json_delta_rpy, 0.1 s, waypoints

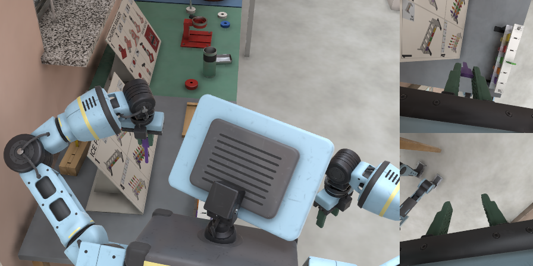R 417 -268 193, 0 -1 -100, 79 -62 1, 54. L 478 274 319, 24 4 -97, 9 -100 -2, 20. Base. Camera -515 -68 1316, 72 13 -68, 20 -98 2

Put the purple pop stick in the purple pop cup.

{"right": {"position": {"x": 0.0, "y": 0.2, "z": -1.1}, "rotation": {"roll": 0.6, "pitch": 0.1, "yaw": -0.1}}, "left": {"position": {"x": -12.2, "y": -48.4, "z": -30.8}, "rotation": {"roll": -0.5, "pitch": 0.3, "yaw": -2.8}, "grip": 0.11}, "base": {"forward": 0.1, "left": 0.2, "turn_left": 0.0}}
